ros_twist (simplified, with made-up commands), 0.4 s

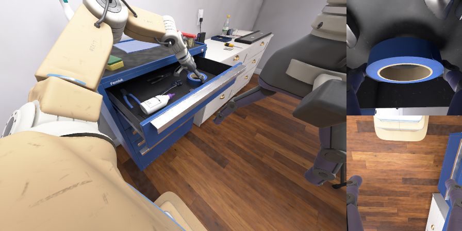R 282 39 181, 0 0 -100, 0 100 0, 126, tips 0 -74 146, 0 74 147. L 633 417 32, 58 -12 -80, 20 98 -1, 104, tips 0 61 147, 0 -60 147. Camera 107 61 348, 49 51 -71, 72 -70 0

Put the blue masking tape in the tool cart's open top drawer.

right_twist: {linear: {x: 0.000, y: 0.000, z: 0.000}, angular: {x: 0.00, y: 0.00, z: 0.00}}
right_gripper: {position: 0.126}
right_thumb: {thumb_x: 0.000, thumb_y: 0.000, thumb_z: 0.000}
right_index: {index_x: 0.000, index_y: 0.000, index_z: 0.000}
left_twist: {linear: {x: 0.000, y: 0.001, z: -0.032}, angular: {x: 0.00, y: -0.03, z: 0.00}}
left_gripper: {position: 0.090}
left_thumb: {thumb_x: 0.000, thumb_y: 0.016, thumb_z: 0.001}
left_index: {index_x: 0.000, index_y: -0.020, index_z: 0.003}
